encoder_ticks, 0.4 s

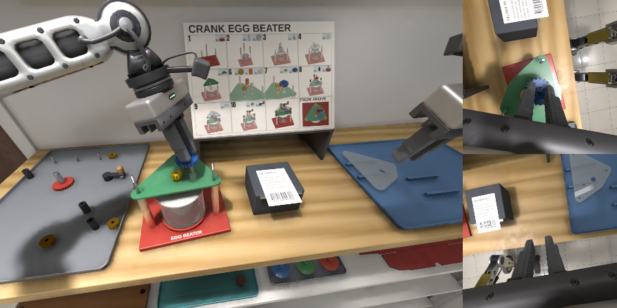R joints 111 78 -82 125 -82 95 39, 376 -297 228, 34 6 -94, 18 -98 0, 18. L joints 99 35 -82 95 -69 90 -43, 435 78 194, -9 -29 -95, -96 28 0, 16. Torso joints 382. Base. Camera 127 -2 419, 80 -2 -60, -2 -100 0
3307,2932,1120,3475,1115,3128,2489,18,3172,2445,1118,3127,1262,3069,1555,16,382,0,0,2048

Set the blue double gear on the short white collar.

3306,2932,1120,3474,1115,3128,2489,18,3157,2439,1111,3140,1248,3050,1566,0,382,0,0,2048
